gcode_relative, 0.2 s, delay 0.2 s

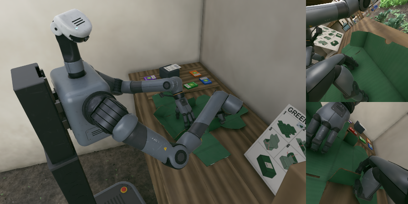R 655 -210 865, 12 0 -99, 46 89 6, 0, tips 17 36 108, 24 50 109, 6 44 70, -13 40 62. L 513 -76 838, 1 -2 -100, 7 100 -2, 83, tips 17 3 124, 28 -96 125, 6 -97 124, -17 -97 121. Base. Camera -69 -776 1613, 41 71 -57, 84 -53 -6

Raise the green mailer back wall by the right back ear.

T1 G91 G1 X-13.1 Y0.0 Z8.4 A-0.2 B-2.2 C0.0 S0.0
T1 M100 (thumb) 1.0 0.4 -0.7
T1 M100 (middle) 0.0 0.0 -2.4
T1 M100 (ring) 0.0 1.0 -1.9
T2 G91 G1 X0.0 Y0.0 Z0.0 A0.0 B0.0 C0.0 S68.4
